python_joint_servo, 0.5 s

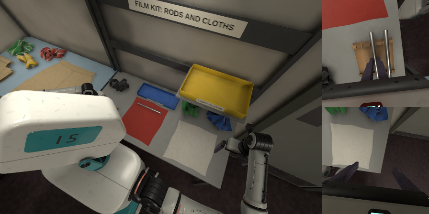R joints 155 88 -134 101 96 -110 14, 352 -503 212, 0 0 -100, 0 -100 0, 128. L joints 93 79 -106 123 -96 79 -51, 351 349 29, 0 -1 -100, -100 10 0, 14. Torso joints 325. Base. Camera 77 -259 973, 44 22 -87, 43 -90 -1
right.servo_j([2.699, 1.535, -2.336, 1.768, 1.679, -1.919, 0.238])
right.gripper.move(0.128)
left.servo_j([1.622, 1.382, -1.847, 2.147, -1.684, 1.373, -0.894])
left.gripper.move(0.014)
torso.move(0.325)
base.move(0.000, 0.000, 0.000)

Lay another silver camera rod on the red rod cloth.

left.servo_j([1.686, 1.397, -1.773, 2.164, -1.601, 1.482, -0.902])
left.gripper.move(0.000)
